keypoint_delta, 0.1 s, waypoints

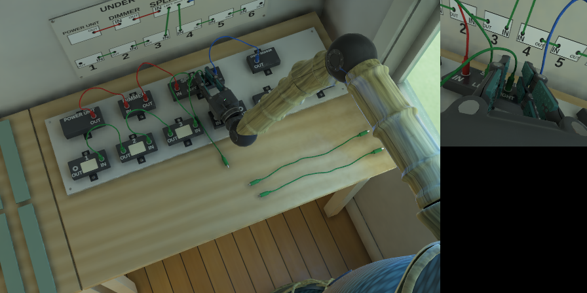R -45 1495 799, -52 6 85, 85 0 52, 24. Camera 1571, 0 94 35, 100 0 0

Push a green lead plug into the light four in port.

R501499498501503500501502500
